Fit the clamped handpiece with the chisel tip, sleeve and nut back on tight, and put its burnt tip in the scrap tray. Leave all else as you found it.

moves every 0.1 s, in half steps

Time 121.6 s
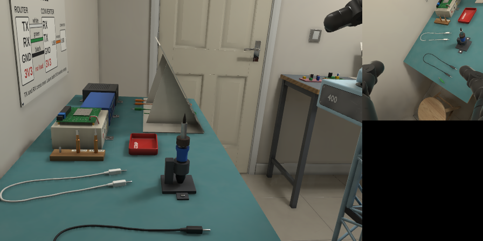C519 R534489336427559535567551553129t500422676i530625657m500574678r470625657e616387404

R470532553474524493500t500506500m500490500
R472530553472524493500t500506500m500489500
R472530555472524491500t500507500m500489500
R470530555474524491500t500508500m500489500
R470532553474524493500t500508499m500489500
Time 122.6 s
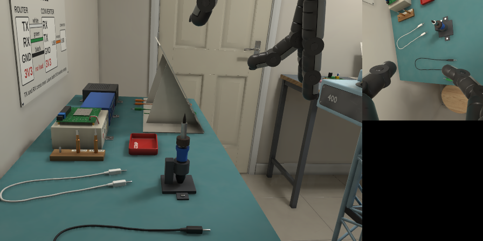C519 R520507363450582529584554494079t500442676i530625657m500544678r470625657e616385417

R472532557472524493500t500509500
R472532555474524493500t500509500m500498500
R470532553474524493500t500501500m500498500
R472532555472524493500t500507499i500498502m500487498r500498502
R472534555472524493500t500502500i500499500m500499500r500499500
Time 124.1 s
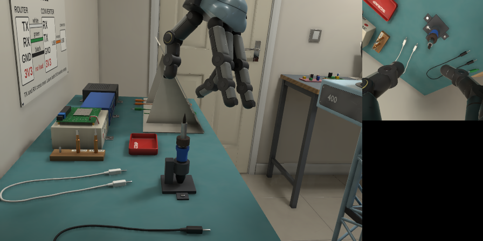C519 R505527393469595499569522431062t500456676i530620661m500541678r470620661e606385428

R496510510494504498500i500505496r500505496e485502520
R496510510494504498500i500505496r500505496e485502520
R496510508494506498500e487502520
R496516508490508498500i500503497r500503497e479504523
R496526506488510498500e473506527
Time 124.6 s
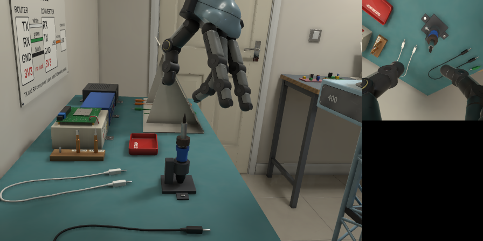C519 R504531395471596494565515426062t500456676i530624658m500541678r470624658e602386433

R498528506488512498500e471506527
R500518502
hold
hold
hold
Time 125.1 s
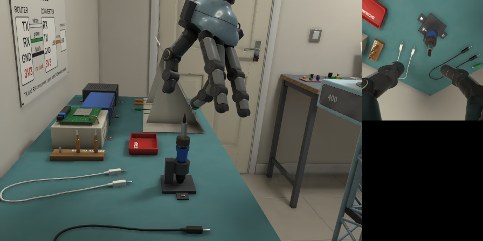C519 R504534395472596492562512423062t500456676i530625657m500541678r470625657e598387436

R502522500502498490500t500502500m500498501
R504544498507498478500t500506500m500495501e427524520
R502562496509498470500t500509500m500492500e401538523
R502566496509500466500t500510500m500494500
R504562496509500472500t500507499i500498502m500490498r500498502e404546511
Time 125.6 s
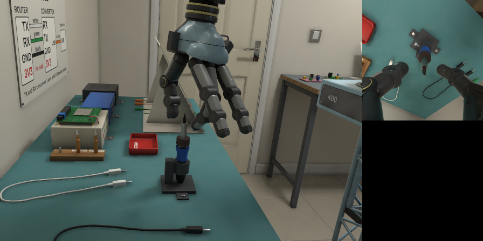C519 R505547395494600498565502424046t500465676i530625657m500534678r470625657e580394440

R502554496507500480500t500501500i500500501m500499500r500500501e421542517
R502544500504500490500t500502500m500497500e441534522
R502536500t500506498i500499501m500492498r500499501e459526521
R500520500t500516496i500496504m500478493r500496504
Rt500501500i500501499m500500501r500501499
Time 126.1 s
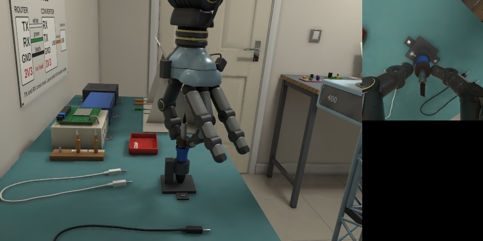C519 R506557394500600500565500424024t500474674i530622660m500522675r470622660e566402444

R500500500m500507503
Rt500493502m500509503
Rt500496501m500504501
Rm500501500
R500500500500502500500t500503500m500495500
R498502498500508500500t500504500m500494500e496502506
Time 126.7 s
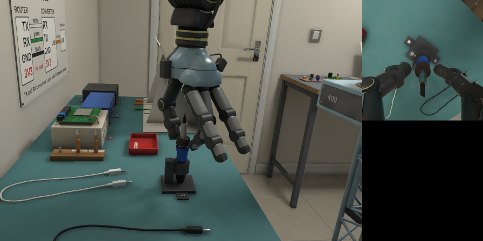C519 R506557395500600500565500424037t500469676i530625657m500529678r470625657e566402444

R498502498500510500500t500504500e494504508
Rt500504500m500494500
Rt500504500m500494500
Rt500504500m500498499
Rt500504500m500500499
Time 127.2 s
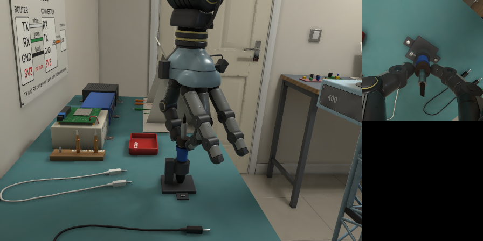C519 R505557394500600500561500421025t500475676i530625657m500523678r470625657e565403445

Rt500499500m500497499
R500500500500496500500t500506498i500498502m500484495r500498502
R500500500500488500500t500514495i500494505m500473490r500494505e495504516
R500500502500478500500t500520492i500493506m500467485r500493506
R498498502500464500500i500492506r500492506
R500498502500448500500t500519492i500492506r500492506
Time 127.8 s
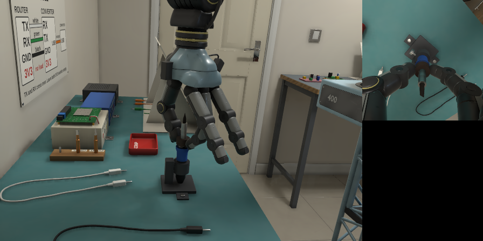C519 R506557394500600500573500432020t500477675i530618663m500520678r470618663e564404448

R500498502500430500500i500492506r500492506
R500500502500416500500i500492505r500492505
R500500500500406500500i500492505r500492505
R500498500500402500500i500492505r500492505
R500500500500400500500i500492505r500492505
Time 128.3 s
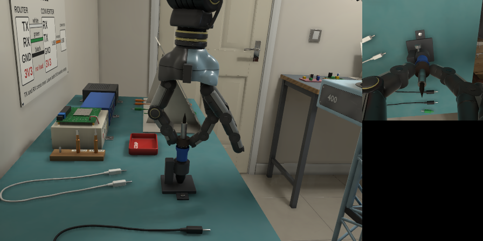C519 R505557394500600500600500503020t500477675i530605671m500520678r470605671e559409459

R500500500500400500500
R500498500500402500500
R502500500500404500500
R502500500500406500500
R502500500500406500500
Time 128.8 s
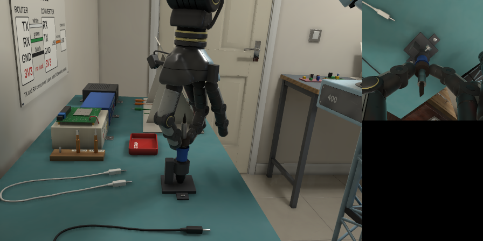C519 R505557394500600500559500581020t500476675i530600675m500520678r470600675e554418473

R502500500500406500500
R502500500500404500500
R502500500500406500500
R504500500500408498500
R504500500500408498500
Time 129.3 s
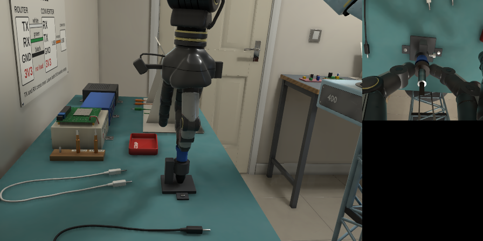C519 R505557394500600500476500597020t500476675i530600675m500520678r470600675e548430485

R504500500500408500500
R504500502500410500500
R504500502500410500500
R504500502502410498500
R504500502502412498500
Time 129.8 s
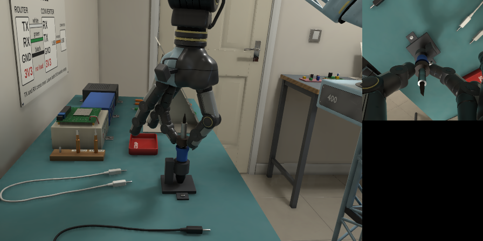C519 R505557394500600500411500546020t500476675i530600675m500520678r470600675e543441493

R504500502500412498500
R504500504500412498500
R504500504500414500500
R504500502502414500500
R504500504502412500500
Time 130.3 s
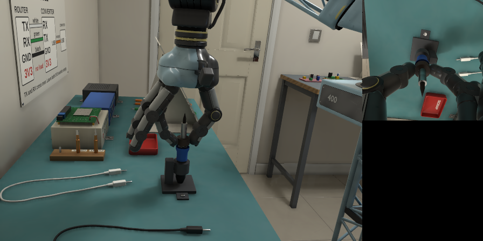C519 R505557394499600499403499475020t500477675i530600675m500520678r470600675e540453499

R504500504502414498500e487542516
R504500504502416498500
R502502504502422498500t500512496m500480493
R502500504502440500500t500502500m500496499
R502500504502462500500t500499500m500499500
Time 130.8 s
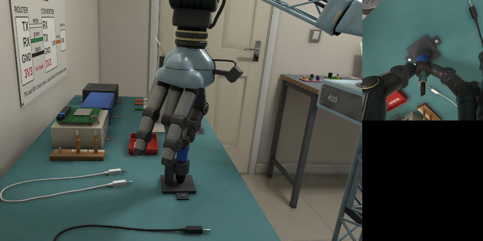C519 R505557394500600500447500415021t500477675i530600675m500521678r470600675e537462503

Rt500499500m500499499
R502502500500496498500t500498500m500499499
R502502500t500498500
Rt500495500m500502499
Rt500495500i500511493m500505499r500511493
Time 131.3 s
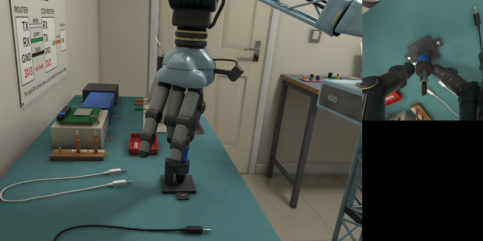C519 R505557394500600500457500409027t500474675i530600675m500525678r470600675e537463503

Ri500518488r500518488
R500500500500510500500i500519487r500519487
R500500500500536500500i500514489m500501500r500514489
R500500500500560500500i500508493m500499500r500508493
R500500500500576500500i500505496r500505496e506472488
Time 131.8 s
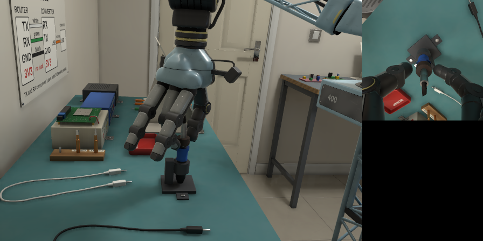C519 R505557394500600500437500422035t500470675i530621660m500529678r470621660e538460502

R500500498500584500500t500499501
R500498498500586500500i500501499r500501499
R500500500500588500500
R500500500500588500500i500501499r500501499
R500500500500586500500i500504496r500504496
